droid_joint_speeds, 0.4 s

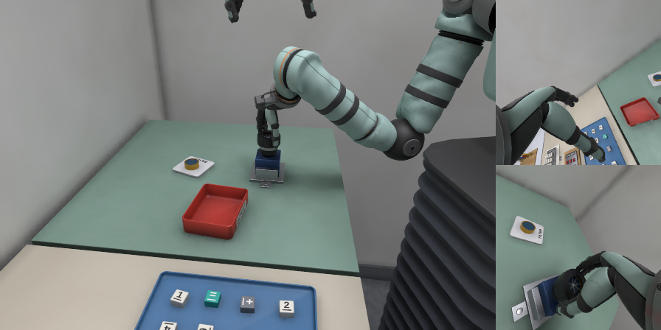R joints 19 -1 5 116 20 -150 116, 413 -325 100, -1 0 -100, 23 -97 0, 63, tips 13 1 105, 17 77 106, 3 77 106. L joints 118 30 -76 93 113 -107 123, 463 -70 397, 0 0 -100, -100 0 0, 81, tips 13 10 103, 18 -89 104, 3 -90 105. Torso joints 288. Base. Camera 558 409 448, -11 -86 -49, -99 13 0

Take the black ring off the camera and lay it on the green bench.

[-0.25, 0.52, -0.23, 0.29, 0.55, 0.43, -0.59, 0.58, 0.000, 0.022, 0.000, 0.000, -0.017, 0.000, 0.000, -0.012, -0.002, 0.00, 0.00, 0.00, 0.00, 0.00, 0.00, 0.00, 0.00, 0.000, 0.000, 0.000, 0.000, 0.000, 0.000, 0.000, 0.000, 0.000, 0.000, 0.000, 0.000, 0.000]
